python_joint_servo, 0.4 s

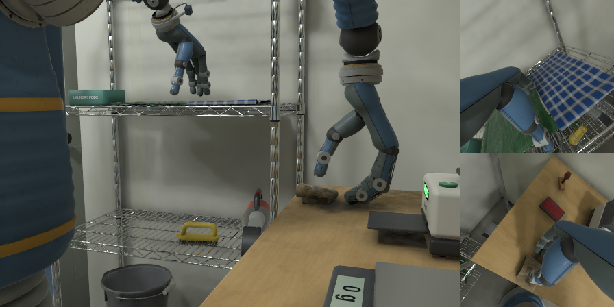R joints 147 41 -16 103 136 36 -100, 521 -598 955, -9 56 -82, 12 -81 -57, 64, tips 26 35 198, 38 123 201, 6 126 202, -22 115 194. L joints 126 6 52 80 95 52 -107, 802 -27 1167, 0 0 -100, -100 0 0, 154, tips 26 17 196, 37 -167 198, 7 -168 200, -22 -169 194. Torso joints 335. Camera -446 -830 1145, 88 46 -13, 46 -89 -1
right.servo_j([2.566, 0.722, -0.279, 1.800, 2.372, 0.628, -1.749])
right.gripper.move(0.064)
right.move_thumb(0.026, 0.035, 0.198)
right.move_index(0.038, 0.123, 0.201)
right.move_middle(0.006, 0.126, 0.202)
right.move_ring(-0.022, 0.115, 0.194)
left.servo_j([2.192, 0.105, 0.912, 1.405, 1.664, 0.912, -1.864])
left.gripper.move(0.154)
left.move_thumb(0.026, 0.017, 0.196)
left.move_index(0.037, -0.167, 0.198)
left.move_middle(0.007, -0.168, 0.200)
left.move_ring(-0.022, -0.169, 0.194)
torso.move(0.335)

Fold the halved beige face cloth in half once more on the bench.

right.servo_j([2.670, 0.498, -0.321, 1.975, 2.289, 0.599, -1.458])
right.gripper.move(0.055)
right.move_thumb(0.026, 0.034, 0.198)
right.move_index(0.037, 0.115, 0.200)
right.move_middle(0.007, 0.116, 0.200)
right.move_ring(-0.022, 0.115, 0.193)
left.servo_j([2.193, 0.110, 0.911, 1.409, 1.662, 0.910, -1.864])
